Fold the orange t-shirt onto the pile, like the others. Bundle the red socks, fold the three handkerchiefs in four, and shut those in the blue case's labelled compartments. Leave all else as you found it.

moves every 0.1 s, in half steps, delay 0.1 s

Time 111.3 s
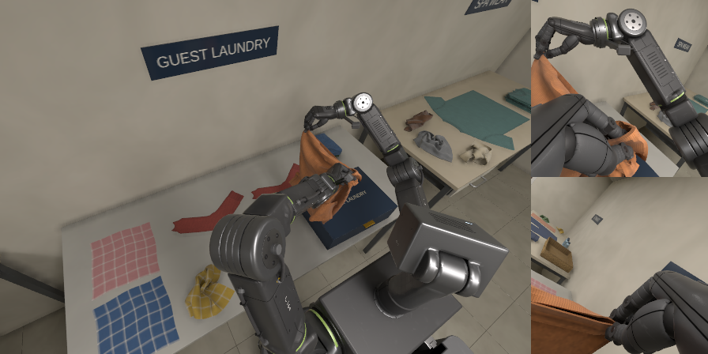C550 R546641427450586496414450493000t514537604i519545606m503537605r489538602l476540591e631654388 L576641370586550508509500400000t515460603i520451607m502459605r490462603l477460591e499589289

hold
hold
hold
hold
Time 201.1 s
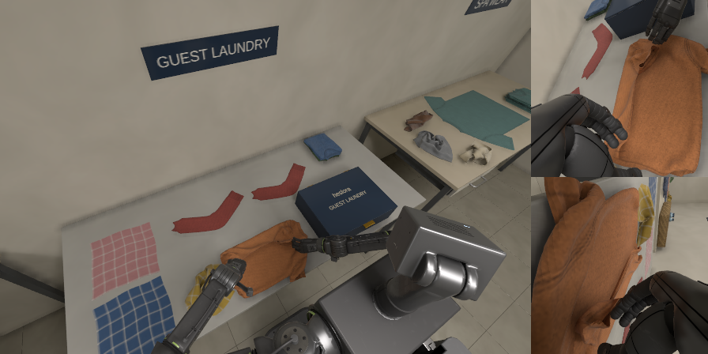C550 R553760370471569566409500459027t513519604i517559606m504559605r490559603l477561592e657706355 L488727320496599487473486405031t513482604i518439605m503439605r489438602l477437591e452663238

R529462461469506482500
R530464460465506480500
R531464458465506480500
R531464458465508480500
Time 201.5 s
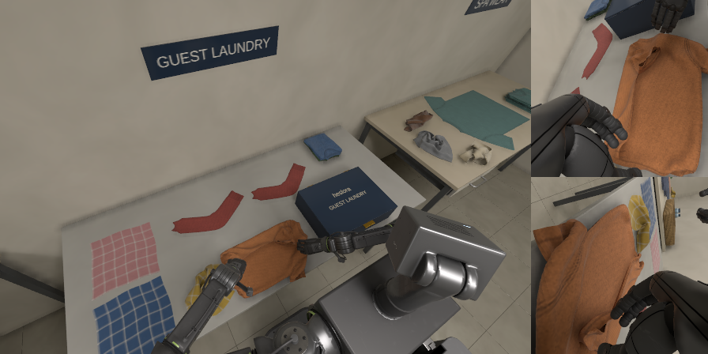C550 R559753362482584552407503463027t513519604i517559606m504559605r490559603l477561592e659698361 L488727320496599487473486405031t513482604i518439605m503439605r489438602l477437591e452663238

R530464460465508480500
R529466461464508479500
R527468465467506481500
R524472467472504484500
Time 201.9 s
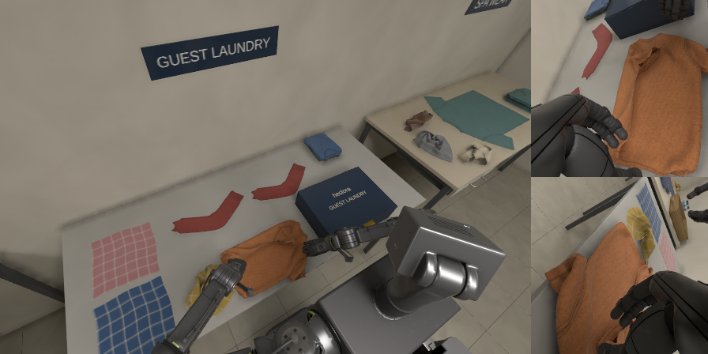C550 R564747355495594534406507466027t513519604i517559606m504559605r490559603l477561592e660693364 L488727320496599487473486405031t513482604i518439605m503439605r489438602l477437591e452663238

R519478476479504488500
R511486485
hold
hold
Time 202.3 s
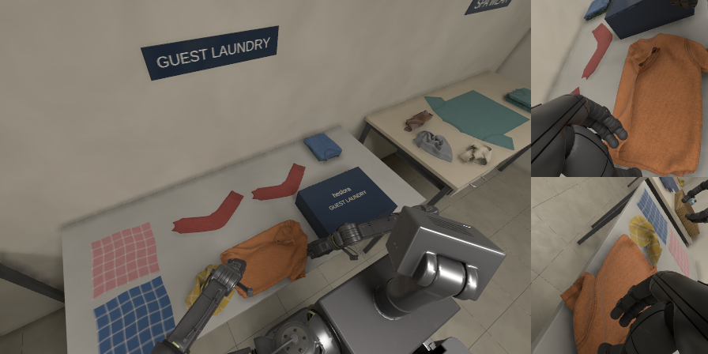C550 R567744351501597523406509467027t513519604i517559606m504559605r490559603l477561592e660691365 L488727320496599487473486405031t513482604i518439605m503439605r489438602l477437591e452663238

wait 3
R501500498
hold
hold
R486506520497504501500t500497500i500504500m500504500r500504500l500504500
R469512545492510502500
R453518570486520504500
